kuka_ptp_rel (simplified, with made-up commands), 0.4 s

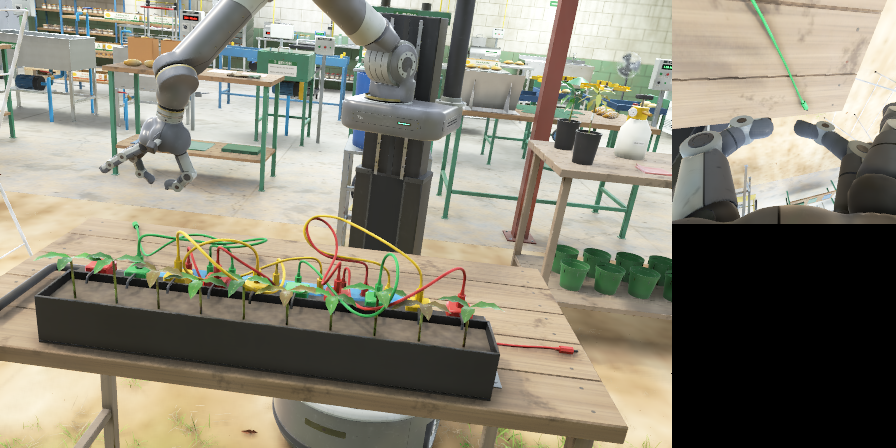R joints 26 50 -6 87 -28 47 44, 573 -380 149, -7 -25 -97, 30 -93 22, 25, tips 0 -25 158, 30 124 157, 0 23 160, -30 123 158. Torso joints 875. Base. Camera 1640 534 572, -87 -36 -34, -41 91 9

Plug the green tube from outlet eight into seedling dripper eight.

PTP_REL {A1 7.66, A2 3.91, A3 3.30, A4 -6.73, A5 -3.41, A6 2.74, A7 -20.60}
GRIP(24.3)
